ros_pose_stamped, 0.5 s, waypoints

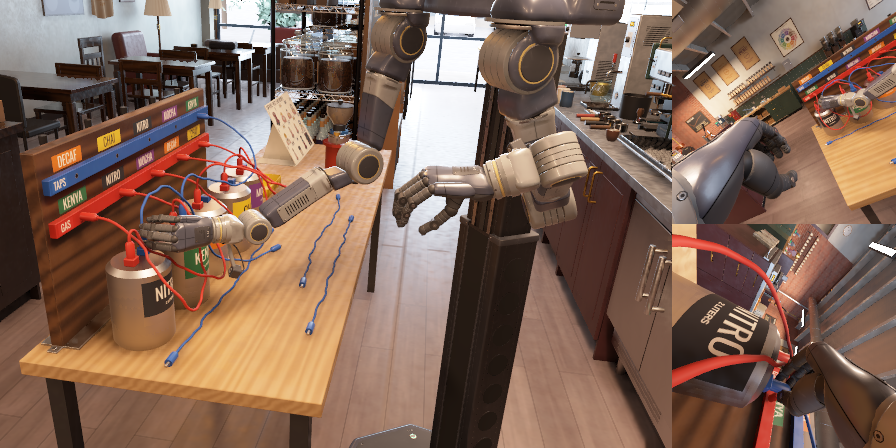R 669 -178 226, 87 -50 -6, 50 84 21, 9, tips 8 34 124, 20 58 127, -1 60 127, -14 54 123, -28 49 109. L 283 270 398, 37 -31 -88, -78 41 -47, 27, tips 15 -26 124, 21 -67 125, 4 -68 125, -13 -68 121, -27 -70 109. Base. Camera 743 1010 734, -37 -85 -37, -92 38 4
right_pose: {position: {x: 0.6685, y: -0.1776, z: 0.2258}, orientation: {x: 0.259, y: 0.679, z: -0.108, w: 0.679}}
right_gripper: {position: 0.0093}
right_thumb: {thumb_x: 0.0078, thumb_y: 0.0345, thumb_z: 0.1238}
right_index: {index_x: 0.0204, index_y: 0.0579, index_z: 0.1268}
right_middle: {middle_x: -0.0009, middle_y: 0.0596, middle_z: 0.1274}
right_ring: {ring_x: -0.0140, ring_y: 0.0544, ring_z: 0.1234}
right_little: {little_x: -0.0280, little_y: 0.0495, little_z: 0.1094}
left_pose: {position: {x: 0.2829, y: 0.2703, z: 0.3977}, orientation: {x: -0.490, y: 0.835, z: -0.235, w: 0.084}}
left_gripper: {position: 0.0266}
left_thumb: {thumb_x: 0.0153, thumb_y: -0.0259, thumb_z: 0.1240}
left_index: {index_x: 0.0211, index_y: -0.0672, index_z: 0.1251}
left_middle: {middle_x: 0.0039, middle_y: -0.0679, middle_z: 0.1252}
left_ring: {ring_x: -0.0129, ring_y: -0.0680, ring_z: 0.1215}
left_little: {little_x: -0.0271, little_y: -0.0701, little_z: 0.1094}
base: {forward: 0.0000, left: 0.0000, turn_left: 0.000}

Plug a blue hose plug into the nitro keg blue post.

right_pose: {position: {x: 0.6644, y: -0.1823, z: 0.2038}, orientation: {x: 0.261, y: 0.691, z: -0.112, w: 0.665}}
right_gripper: {position: 0.0003}
right_thumb: {thumb_x: 0.0221, thumb_y: 0.0845, thumb_z: 0.0930}
right_index: {index_x: 0.0188, index_y: 0.0267, index_z: 0.1109}
right_middle: {middle_x: 0.0048, middle_y: 0.0404, middle_z: 0.1175}
right_ring: {ring_x: -0.0119, ring_y: 0.0436, ring_z: 0.1190}
left_pose: {position: {x: 0.2848, y: 0.2695, z: 0.3977}, orientation: {x: -0.490, y: 0.836, z: -0.234, w: 0.083}}
left_gripper: {position: 0.0268}
left_thumb: {thumb_x: 0.0152, thumb_y: -0.0261, thumb_z: 0.1239}
left_middle: {middle_x: 0.0040, middle_y: -0.0675, middle_z: 0.1252}
left_ring: {ring_x: -0.0129, ring_y: -0.0680, ring_z: 0.1214}
left_little: {little_x: -0.0271, little_y: -0.0703, little_z: 0.1095}
base: {forward: 0.0004, left: 0.0008, turn_left: 0.000}
